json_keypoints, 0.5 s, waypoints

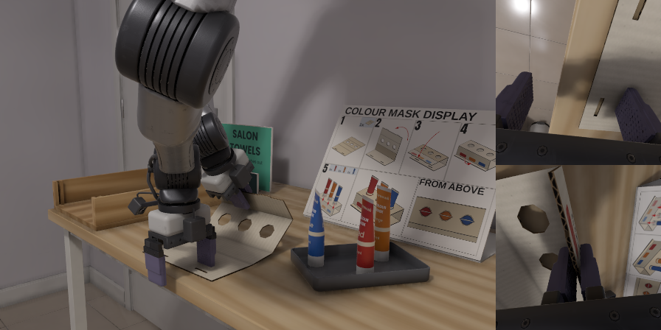R 93 -197 85, -46 -38 -80, -62 -52 60, 9. L 213 -24 13, -2 -2 -100, -77 -64 2, 94. Base. Camera 184 754 322, -11 -98 -17, -99 11 0
{"right": {"points": [147.5, -150.9, 181.0, 101.5, -189.3, 76.0, 83.6, -204.4, 93.4]}, "left": {"points": [215.7, -22.0, 133.4, 169.5, -60.0, 14.8, 257.2, 12.3, 12.0]}, "base": [0.0, 0.0, 0.000]}

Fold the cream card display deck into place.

{"right": {"points": [125.3, -175.5, 259.7, 130.4, -171.0, 133.4, 71.1, -220.5, 154.6]}, "left": {"points": [212.5, -23.0, 127.4, 168.5, -59.0, 7.4, 256.3, 13.7, 7.4]}}
